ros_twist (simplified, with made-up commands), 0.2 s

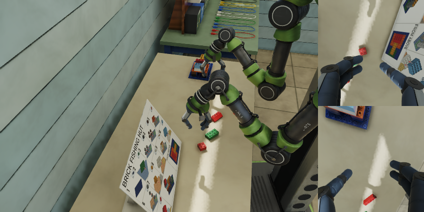R 318 -397 867, -10 -1 -100, -99 -6 10, 77, tips 0 -48 146, 12 47 147, -12 47 147. L 456 50 919, -1 0 -100, 100 1 -1, 35, tips 0 27 145, 12 -25 147, -12 -25 147. Base. Camera 575 803 1724, 3 -74 -67, -100 -1 -4

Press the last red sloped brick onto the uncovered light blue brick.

right_twist: {linear: {x: 0.018, y: 0.273, z: -0.055}, angular: {x: -0.02, y: 0.26, z: 0.82}}
right_gripper: {position: 0.078}
right_thumb: {thumb_x: 0.000, thumb_y: 0.000, thumb_z: 0.000}
right_index: {index_x: 0.000, index_y: 0.000, index_z: 0.000}
right_middle: {middle_x: 0.000, middle_y: 0.000, middle_z: 0.000}
left_twist: {linear: {x: 0.000, y: 0.000, z: 0.000}, angular: {x: 0.00, y: 0.00, z: 0.00}}
left_gripper: {position: 0.035}
left_thumb: {thumb_x: 0.000, thumb_y: 0.000, thumb_z: 0.000}
left_index: {index_x: 0.000, index_y: 0.000, index_z: 0.000}
left_middle: {middle_x: 0.000, middle_y: 0.000, middle_z: 0.000}
cmd_vel: {linear: {x: 0.000, y: 0.000}, angular: {z: 0.00}}
